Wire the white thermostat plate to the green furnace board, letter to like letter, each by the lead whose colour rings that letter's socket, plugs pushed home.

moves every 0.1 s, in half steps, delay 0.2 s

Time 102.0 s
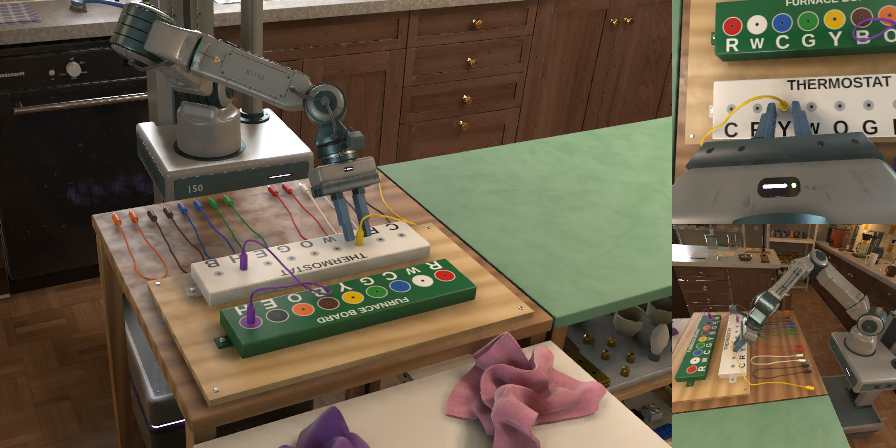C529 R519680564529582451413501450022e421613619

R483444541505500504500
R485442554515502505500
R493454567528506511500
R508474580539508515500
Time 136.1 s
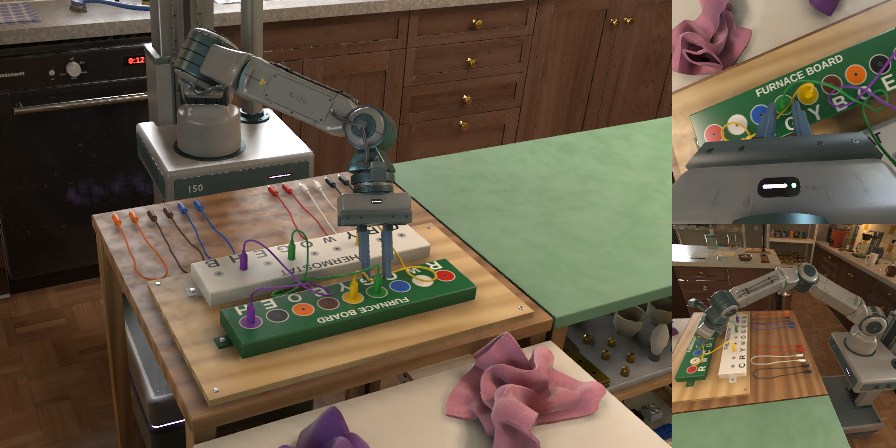C529 R525675530508582443401500486022e448620614

R452440571519496506500
R428454582534492511500
R408474584543488511500
R400490583546488513500
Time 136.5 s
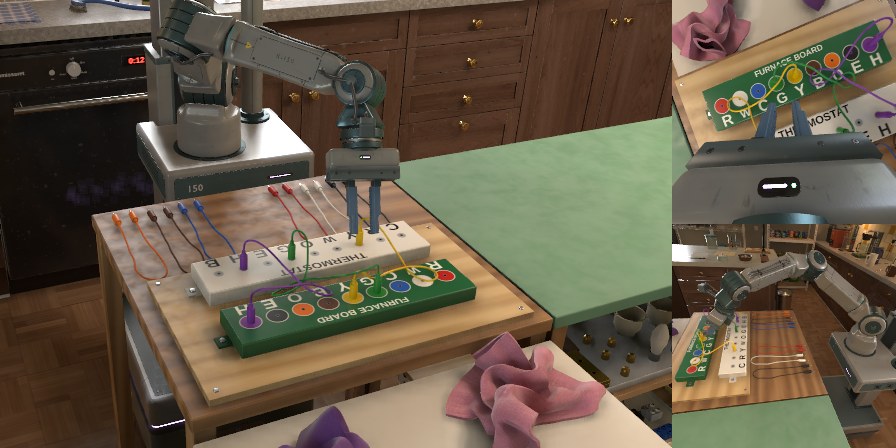C529 R518664543507586450401498484022e442611618

R394504582548488513500
R396514582548488513500
R396524582548488515500
R397532580548488515500
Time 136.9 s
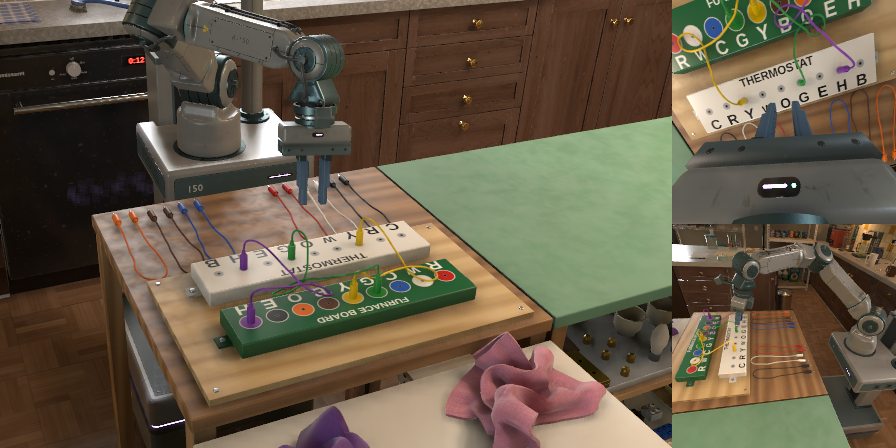C529 R496662560501598481403496474022e426606622

R397536580548488513500
R397536579546488513500
R405534575544488514500e449524503
R413532569542490513500
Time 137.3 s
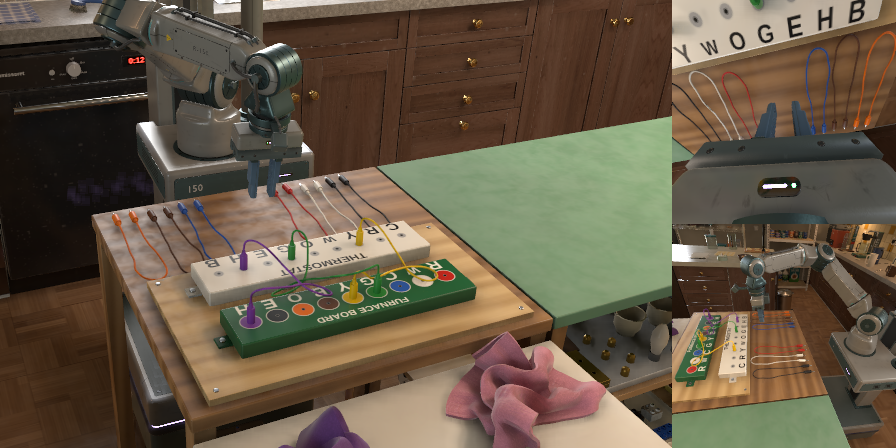C529 R474669578491599514407496465022e413607624

R424528560536492512500e467512506
R434524550529492509500e481492515
R449518541519494506500e482488517
R463512530510498503500
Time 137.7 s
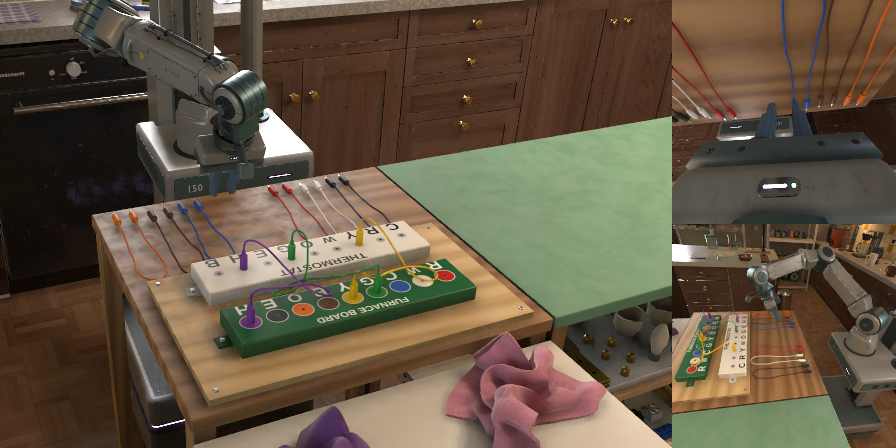C529 R454676593479589541410499456022e402610627

R479506514
R494502505502500501500
hold
hold
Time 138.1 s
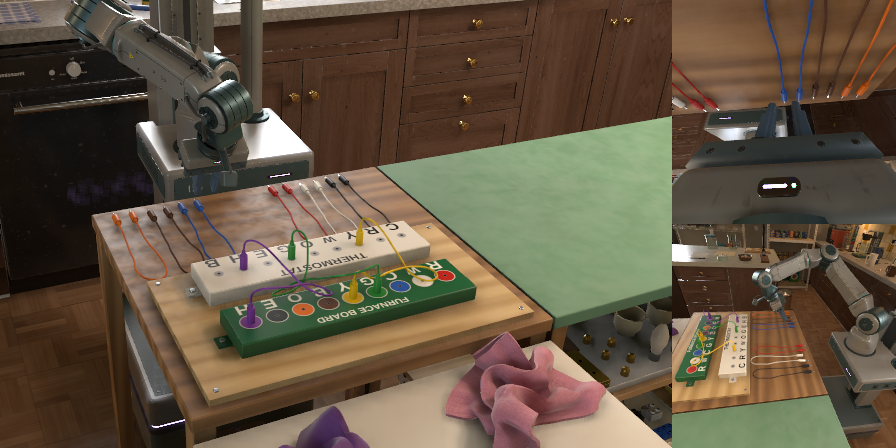C529 R449677597478587544410499456022e399609629

hold
R494508511513500506500
R489516522525500512500e523512480
R488520525531498514500e536506480
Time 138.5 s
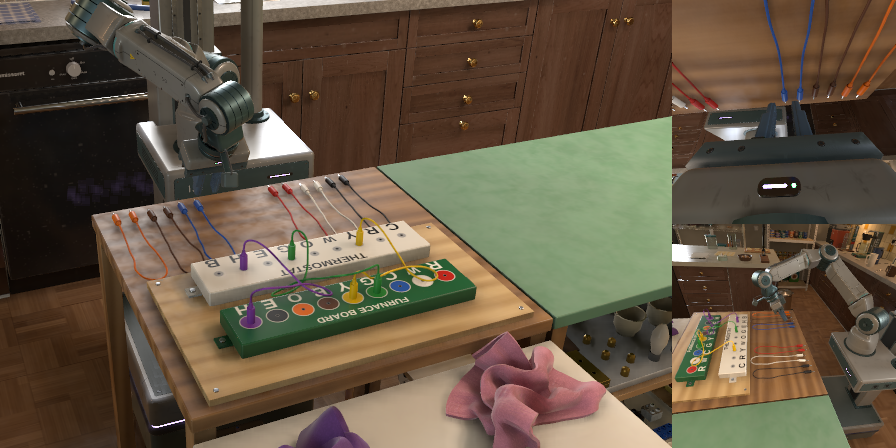C529 R449677597477586545410500456022e400609629

R490518526531498514500e540502479
R492520525531500516500e539510477
R491524520529500515500e530524472
R493530517522498511500
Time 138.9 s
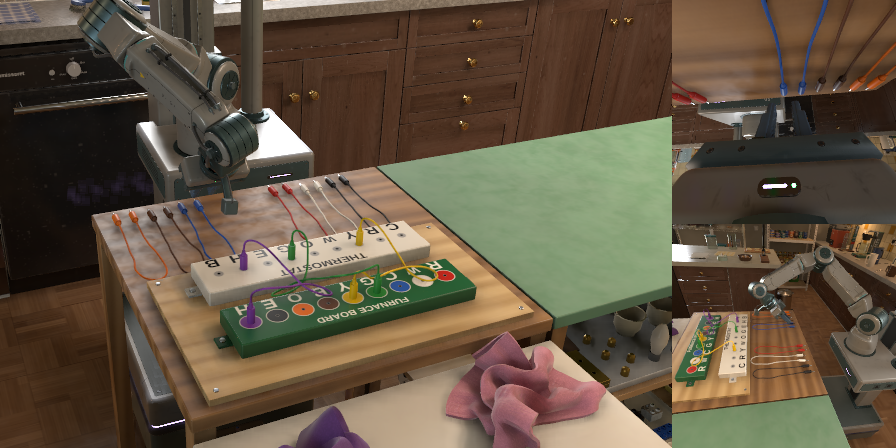C529 R447682603468571563411500455022e406611625

R494534513515498507500
R495532509507500504500
R499524504
R499514502500500500500
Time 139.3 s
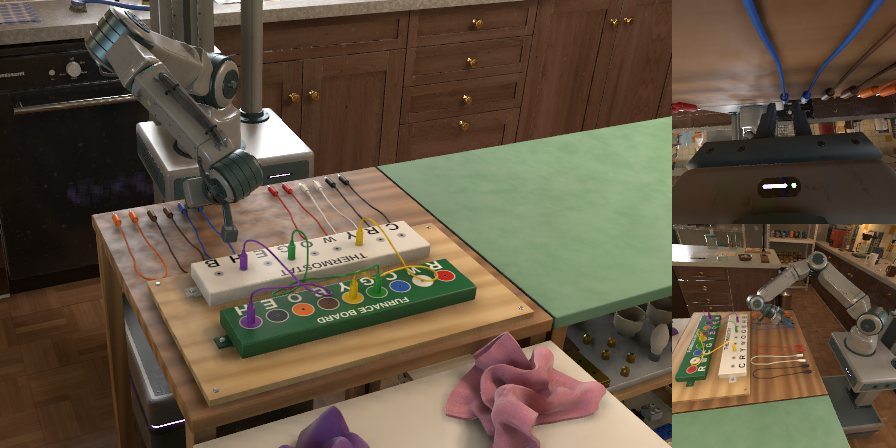C529 R445688606463558573411500454022e410617619

hold
hold
R500502500500500500478
hold
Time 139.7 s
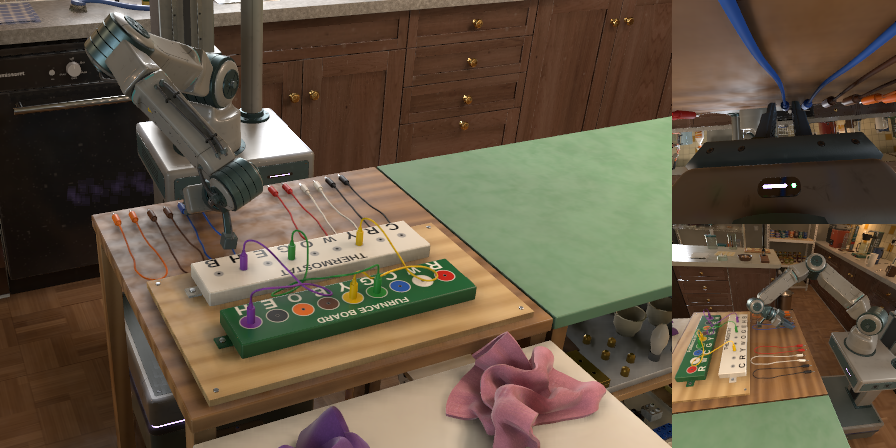C529 R445690606463557573411500454022e410619618

hold
R498502499498500499500
R498490499
R500468500
R509444499493500496500
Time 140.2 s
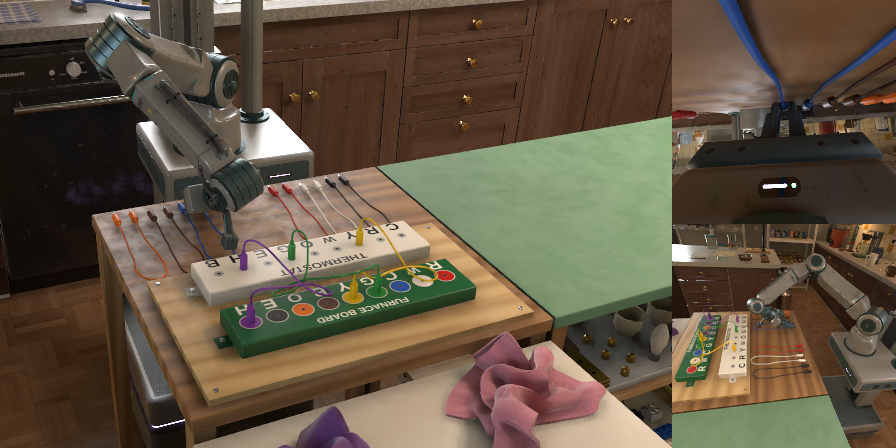C529 R445690606463557573411500454011e410619618

R521428492480500490500
R542434486469500486500
R563452480464502482500
R577472474461500479500
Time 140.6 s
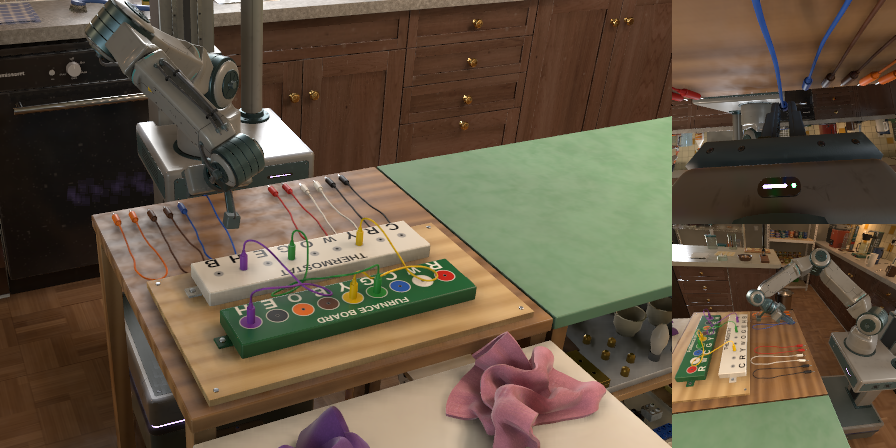C529 R447680605465563569411500454011e410611623

R583484470459500478500
R587490471458500480500
R587492471461502479500e522468522
R584492472461502479500e520470523
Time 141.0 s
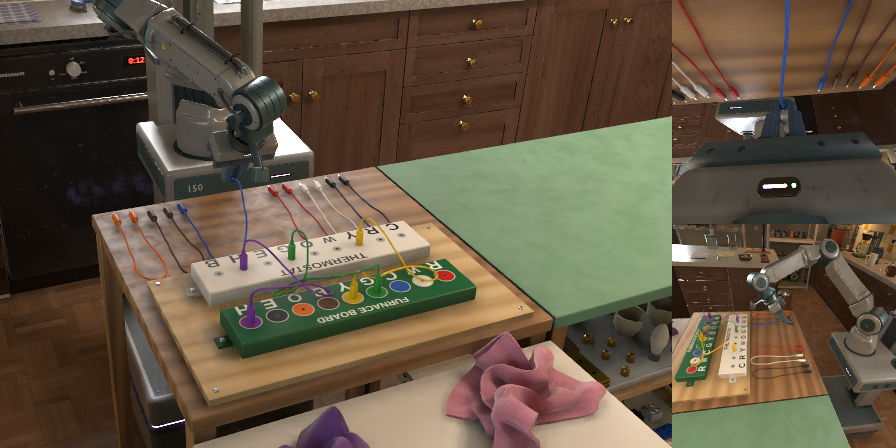C529 R463673600476585547411500455011e413602629

R583490470459500478500
R585490470459500478500
R585492470459500478500
R585492470458500480500
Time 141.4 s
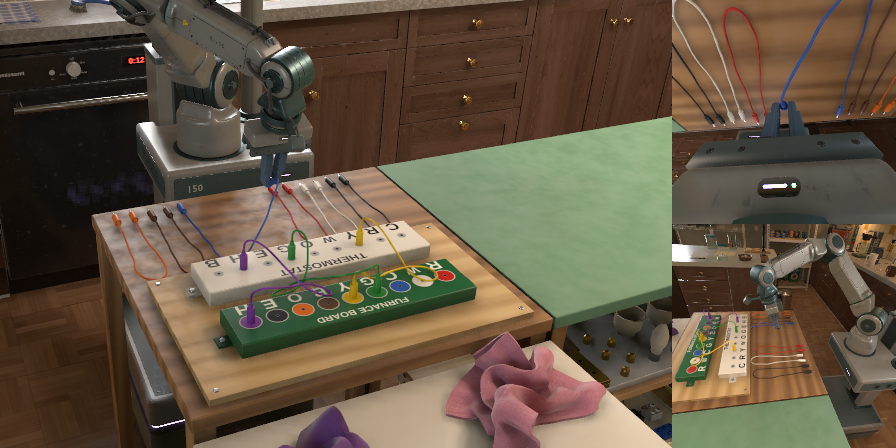C529 R481671594490598519411500455011e418596633

R583492470458502480500
R584492468459502478500
R584492468459500478500
R584492468458500480500
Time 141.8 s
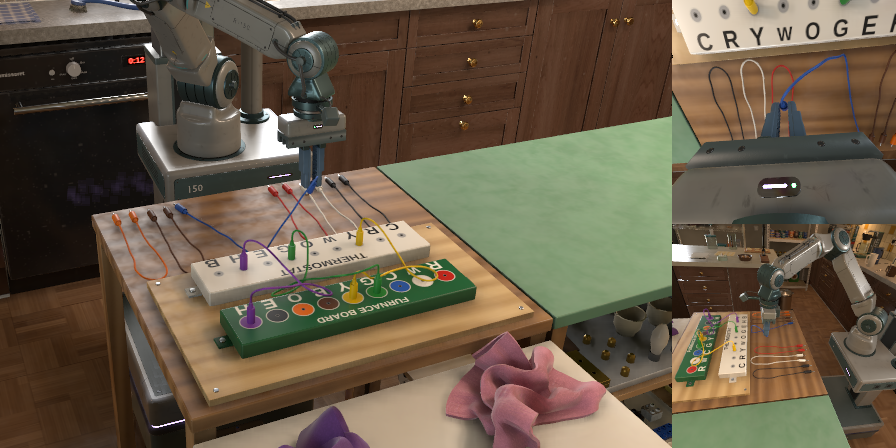C529 R500669588505599489410499455011e423591637

R586492469456502480500
R585494470464500482500
R585496470475500488500
R577508468483500493500
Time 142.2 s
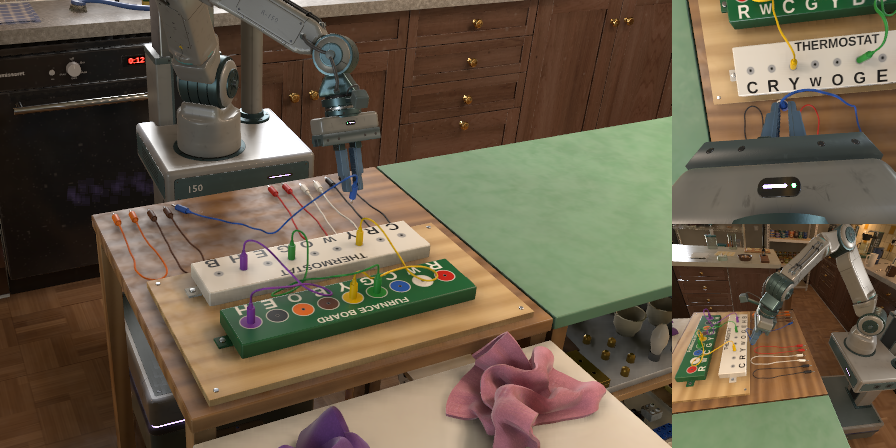C529 R519667581519589460410500456011e432586641

R562524469e542540455
R540534475e524546451
R521534481e515534465
R509524492
